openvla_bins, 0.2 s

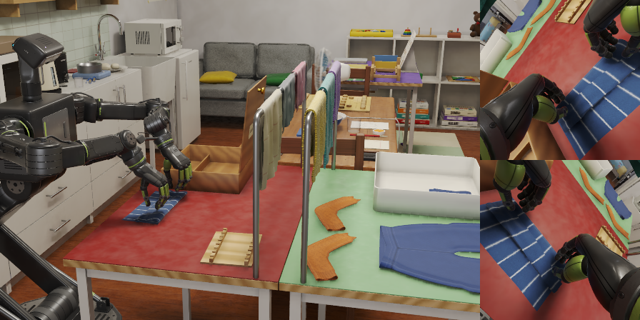R -276 136 1894, -12 95 30, 99 9 11, 14, tips 15 33 125, 21 61 125, 4 61 125, -13 62 122, -27 64 109. L -224 88 2037, -9 93 35, -86 -25 44, 14, tips 15 -32 124, 21 -62 125, 4 -61 125, -13 -62 122, -28 -64 109. Base. Camera 1527, -1 -95 -30

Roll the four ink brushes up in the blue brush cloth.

128 130 126 130 140 127 37 128 128 128 128 128 128 128 128 128 128 128 128 128 128 128 130 129 131 123 118 122 38 128 128 128 128 128 128 128 128 128 128 128 128 128 128 128 128 128 128
